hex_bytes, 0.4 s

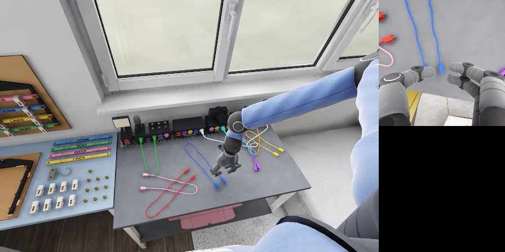R 214 891 472, 2 100 0, 92 -2 39, 25, tips 0 -24 159, 15 23 160, -15 23 160. Base. Head -16 49. Camera 961, 3 75 66, 100 -3 0

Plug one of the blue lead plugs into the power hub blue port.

7217FA84682D7FF4F1D60800800800800800800800800800800800800800800
